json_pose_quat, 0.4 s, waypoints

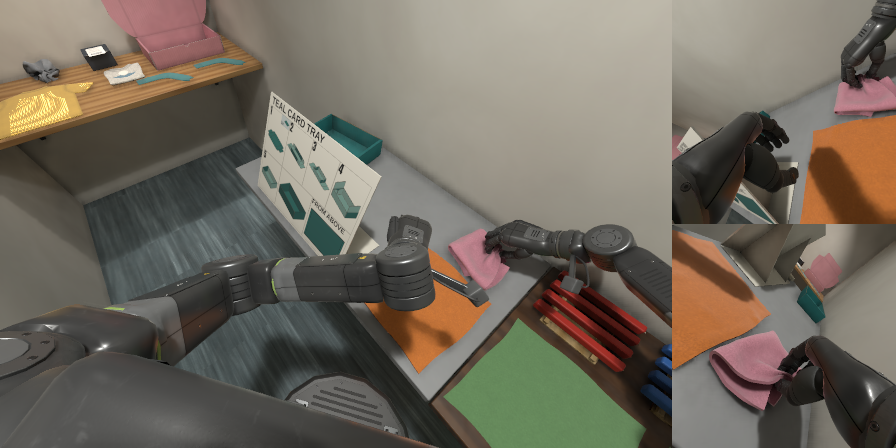R 527 -293 837, 19 12 -97, 42 89 19, 4, tips 15 41 122, 20 60 125, 4 60 125, -13 55 122, -27 57 110. L 402 -55 953, 28 4 -96, -95 15 -27, 40, tips 15 -19 124, 21 -74 125, 4 -75 125, -13 -75 121, -27 -76 109. Base. Head 14 52. Camera 67 16 1443, 59 15 -79, 24 -97 0
{"right": {"position": [0.527, -0.293, 0.837], "rotation": [0.080, 0.223, 0.968, 0.081], "gripper": 0.004, "thumb": [0.015, 0.041, 0.122], "index": [0.020, 0.060, 0.125], "middle": [0.004, 0.060, 0.125], "ring": [-0.013, 0.055, 0.122], "little": [-0.027, 0.057, 0.110]}, "left": {"position": [0.402, -0.055, 0.953], "rotation": [0.122, -0.646, 0.750, -0.076], "gripper": 0.040, "thumb": [0.015, -0.019, 0.124], "index": [0.021, -0.074, 0.125], "middle": [0.004, -0.075, 0.125], "ring": [-0.013, -0.075, 0.121], "little": [-0.027, -0.076, 0.109]}, "base": [0.000, 0.000, 0.000], "head": [0.245, 0.909]}

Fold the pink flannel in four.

{"right": {"position": [0.520, -0.295, 0.852], "rotation": [0.073, 0.246, 0.964, 0.072], "gripper": 0.000, "thumb": [0.019, 0.068, 0.108], "index": [0.020, 0.042, 0.118], "middle": [0.005, 0.051, 0.121]}, "left": {"position": [0.402, -0.054, 0.953], "thumb": [0.015, -0.020, 0.124], "middle": [0.004, -0.074, 0.125], "little": [-0.027, -0.077, 0.109]}}
